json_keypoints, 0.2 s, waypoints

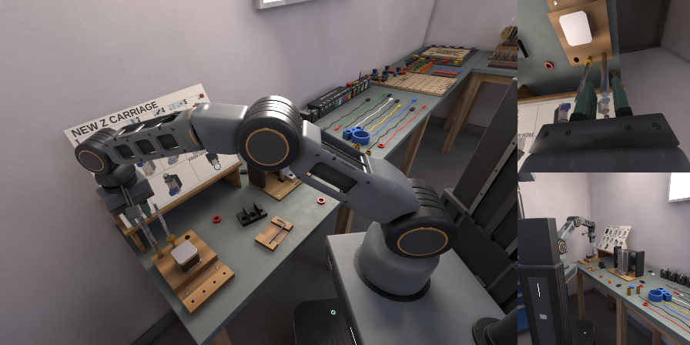R 641 -130 213, 1 0 -100, 74 67 0, 27. Base. Camera 337 301 637, 0 -80 -61, -100 6 -8
{"arm": {"points": [640.7, -129.6, 333.1, 624.1, -145.8, 213.1, 658.8, -114.6, 213.1]}, "base": [0.0, 0.0, 0.000]}

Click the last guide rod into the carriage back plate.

{"arm": {"points": [642.8, -131.7, 300.3, 625.7, -147.6, 180.3, 660.3, -116.5, 180.3]}, "base": [0.0, 0.0, 0.001]}
